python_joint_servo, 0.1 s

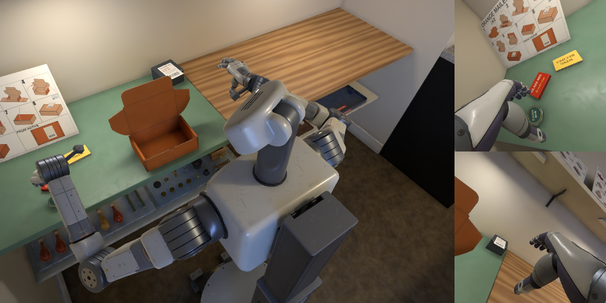R joints 37 53 -28 129 14 -68 52, 591 -253 1091, 64 0 -77, 77 0 64, 92, tips 15 -7 124, 21 100 125, 4 101 125, -13 101 122, -27 97 106. L joints 27 38 4 99 24 -92 22, 577 458 935, 0 0 -100, -92 -40 0, 90, tips 15 6 124, 21 -99 125, 4 -100 125, -12 -99 122, -27 -99 105. Torso joints 684. Base. Camera -243 343 1873, 51 -38 -77, -57 -82 3
right.servo_j([0.639, 0.925, -0.490, 2.260, 0.251, -1.194, 0.901])
right.gripper.move(0.092)
right.move_thumb(0.015, -0.007, 0.124)
right.move_index(0.021, 0.100, 0.125)
right.move_middle(0.004, 0.101, 0.125)
right.move_ring(-0.013, 0.101, 0.122)
right.move_little(-0.027, 0.097, 0.106)
left.servo_j([0.463, 0.661, 0.061, 1.736, 0.419, -1.608, 0.382])
left.gripper.move(0.090)
left.move_thumb(0.015, 0.006, 0.124)
left.move_index(0.021, -0.099, 0.125)
left.move_middle(0.004, -0.100, 0.125)
left.move_ring(-0.012, -0.099, 0.122)
left.move_little(-0.027, -0.099, 0.105)
torso.move(0.684)
base.move(0.000, 0.000, 0.000)

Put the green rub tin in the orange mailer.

right.servo_j([0.638, 0.926, -0.490, 2.259, 0.251, -1.193, 0.901])
right.move_ring(-0.012, 0.101, 0.122)
right.move_little(-0.028, 0.101, 0.104)
left.servo_j([0.467, 0.665, 0.073, 1.680, 0.364, -1.591, 0.429])
